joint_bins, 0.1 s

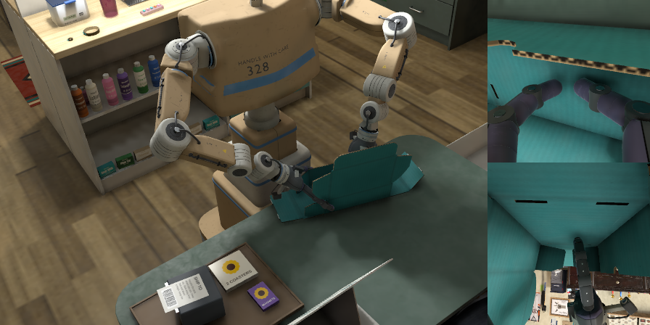R joints 75 41 -111 104 -9 -4 -22, 413 -70 45, 27 75 -60, -94 34 1, 126, tips 0 -94 133, 0 88 137. L joints 91 12 -117 83 -40 5 57, 432 40 22, 7 -38 -92, 30 89 -34, 10, tips 0 13 145, 0 -14 147. Torso joints 412. Base. Camera 1370 -875 1196, -67 38 -64, 56 83 -9

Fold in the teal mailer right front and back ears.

129 129 128 129 127 128 128 255 128 128 128 128 127 129 128 128 128 128 128 128 128 63 128 128 128 128 128 128 128 128 128 128
